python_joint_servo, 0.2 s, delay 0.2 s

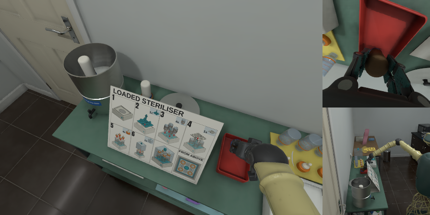R joints 121 55 35 87 -79 -36 18, 892 -517 86, 48 6 -88, -12 99 0, 47. Torso joints 583. Camera 537 -347 715, 49 28 -83, 49 -87 0
arm.servo_j([2.109, 0.961, 0.619, 1.511, -1.371, -0.629, 0.305])
arm.gripper.move(0.047)
torso.move(0.583)

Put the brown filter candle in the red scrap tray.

arm.servo_j([2.120, 0.972, 0.593, 1.537, -1.354, -0.671, 0.297])
arm.gripper.move(0.044)
